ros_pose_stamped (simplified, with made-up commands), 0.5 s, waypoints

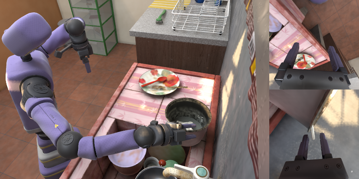R 513 -482 142, 95 -11 -30, 30 56 77, 26. L 276 -25 219, 0 0 -100, 0 100 0, 68. Camera 207 -798 721, 26 70 -67, 91 -41 -8
right_pose: {position: {x: 0.5135, y: -0.4816, z: 0.1424}, orientation: {x: 0.402, y: 0.697, z: 0.237, w: 0.544}}
right_gripper: {position: 0.0260}
left_pose: {position: {x: 0.2758, y: -0.0247, z: 0.2194}, orientation: {x: 0.001, y: -1.000, z: -0.001, w: 0.001}}
left_gripper: {position: 0.0680}

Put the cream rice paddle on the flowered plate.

right_pose: {position: {x: 0.5131, y: -0.4814, z: 0.1419}, orientation: {x: 0.405, y: 0.696, z: 0.237, w: 0.543}}
right_gripper: {position: 0.0000}
left_pose: {position: {x: 0.2762, y: -0.0247, z: 0.2192}, orientation: {x: 0.001, y: -1.000, z: -0.001, w: 0.001}}
